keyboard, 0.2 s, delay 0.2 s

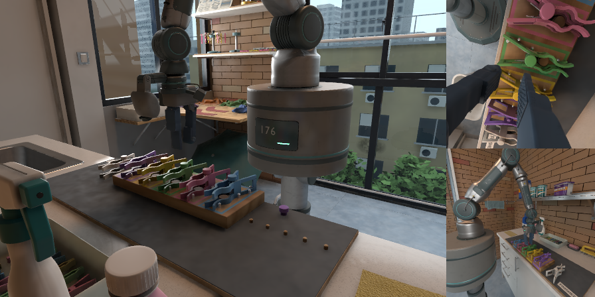R -125 211 765, 0 100 0, -62 0 -79, 30. Base. Camera 347, -1 28 96, 100 3 0

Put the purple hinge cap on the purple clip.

> d38 f2 s27
